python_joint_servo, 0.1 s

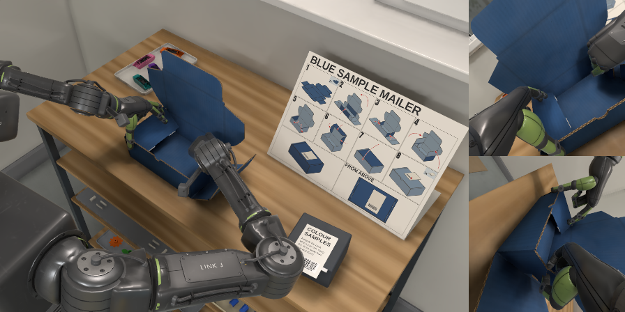R joints 69 43 -77 106 56 -49 -18, 539 -101 34, 49 -13 -86, 27 96 0, 0, tips 18 36 106, 20 50 107, 6 45 62, -10 43 56, -22 42 51. L joints 89 43 -96 115 45 -64 76, 512 96 73, 11 -9 -99, -98 17 -13, 96, tips 16 11 123, 24 -105 124, 6 -107 125, -10 -40 66, -21 -39 59. Torso joints 329. Base. Camera -162 -612 999, 57 37 -73, 54 -84 0
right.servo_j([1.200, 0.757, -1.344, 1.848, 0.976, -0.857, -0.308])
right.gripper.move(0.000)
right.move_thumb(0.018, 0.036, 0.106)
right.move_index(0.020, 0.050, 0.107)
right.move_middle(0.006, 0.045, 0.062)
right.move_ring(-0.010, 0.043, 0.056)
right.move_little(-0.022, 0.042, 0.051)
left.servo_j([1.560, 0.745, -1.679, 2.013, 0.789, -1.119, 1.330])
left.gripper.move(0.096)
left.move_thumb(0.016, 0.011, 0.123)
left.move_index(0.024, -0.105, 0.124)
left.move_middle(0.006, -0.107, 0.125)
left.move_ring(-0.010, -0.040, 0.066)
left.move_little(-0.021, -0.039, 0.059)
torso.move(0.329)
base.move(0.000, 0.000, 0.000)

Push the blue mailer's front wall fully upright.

right.servo_j([1.191, 0.755, -1.351, 1.841, 0.970, -0.855, -0.307])
right.move_thumb(0.022, 0.054, 0.095)
right.move_index(0.023, 0.036, 0.097)
right.move_little(-0.021, 0.042, 0.051)
left.servo_j([1.555, 0.739, -1.686, 1.986, 0.822, -1.131, 1.327])
left.gripper.move(0.088)
left.move_thumb(0.016, 0.008, 0.124)
left.move_index(0.024, -0.101, 0.125)
left.move_middle(0.002, -0.102, 0.126)
